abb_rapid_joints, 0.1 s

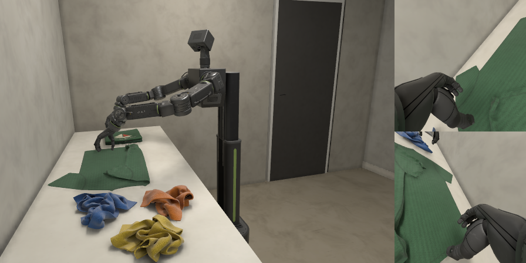R joints 61 42 -66 75 73 -51 -7, 635 -210 962, 0 0 -100, 82 57 0, 48, tips 12 9 105, 18 70 106, 3 70 106, -11 70 102, -23 72 92. L joints 68 41 -76 66 65 -46 16, 676 270 962, 1 0 -100, -98 21 -1, 48, tips 13 -9 105, 18 -70 105, 3 -70 105, -11 -70 103, -23 -72 92. Torso joints 810. Base. Camera 606 1675 1372, -27 -93 -24, -96 29 -2
T_ROB_R: MoveAbsJ [61.2,41.8,-66.4,75.3,72.7,-50.9,-6.6], vmax, fine, tool0;
T_ROB_R: g_MoveTo 48.2;
T_ROB_R: Set_thumb [12.2,9.0,104.8];
T_ROB_R: Set_index [17.5,69.7,105.5];
T_ROB_R: Set_middle [3.4,69.7,105.7];
T_ROB_R: Set_ring [-11.0,70.1,102.4];
T_ROB_R: Set_little [-23.1,72.0,92.1];
T_ROB_L: MoveAbsJ [68.0,41.4,-75.8,66.2,65.3,-46.4,16.4], vmax, fine, tool0;
T_ROB_L: g_MoveTo 48.2;
T_ROB_L: Set_thumb [12.9,-8.9,104.5];
T_ROB_L: Set_index [17.7,-69.7,105.1];
T_ROB_L: Set_middle [3.2,-69.8,105.2];
T_ROB_L: Set_ring [-10.5,-70.1,102.6];
T_ROB_L: Set_little [-23.5,-71.5,92.2];
Set_torso [809.8];
Set_base [0.0,0.0,0.0];

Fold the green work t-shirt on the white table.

T_ROB_R: MoveAbsJ [61.3,41.3,-66.4,74.4,72.9,-50.9,-7.1], vmax, fine, tool0;
T_ROB_R: g_MoveTo 48.6;
T_ROB_R: Set_thumb [12.3,8.8,104.8];
T_ROB_R: Set_index [17.5,69.9,105.5];
T_ROB_R: Set_middle [3.4,69.9,105.7];
T_ROB_R: Set_ring [-11.0,70.3,102.4];
T_ROB_R: Set_little [-23.0,72.0,92.1];
T_ROB_L: MoveAbsJ [68.1,40.9,-75.8,65.3,65.7,-46.2,15.8], vmax, fine, tool0;
T_ROB_L: g_MoveTo 48.7;
T_ROB_L: Set_thumb [13.0,-8.6,104.5];
T_ROB_L: Set_index [17.7,-69.9,105.1];
T_ROB_L: Set_middle [3.3,-69.2,105.3];
T_ROB_L: Set_ring [-10.5,-69.4,102.6];
T_ROB_L: Set_little [-23.3,-70.6,92.2];
Set_base [5.6,0.5,0.0];
